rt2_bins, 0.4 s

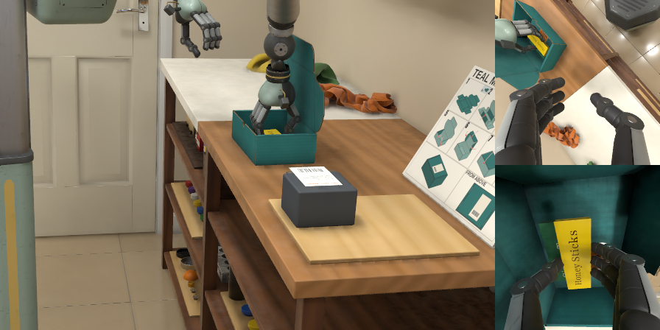R 548 -68 921, 6 9 -99, -98 17 -4, 40, tips 0 -30 145, 23 27 146, 0 27 147, -23 27 147. L 476 252 1087, 23 -45 -86, -39 77 -50, 40, tips 0 30 145, 23 -28 146, 0 -28 147, -23 -28 146. Base. Camera -364 -1796 1489, 41 85 -32, 91 -42 5

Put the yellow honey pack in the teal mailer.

0 128 128 128 128 128 128 160 128 111 131 128 139 130 128 139 130 128 139 130 128 128 128 128 128 128 174 128 128 128 128 128 128 128 128 128 128 128 128 128 128 128
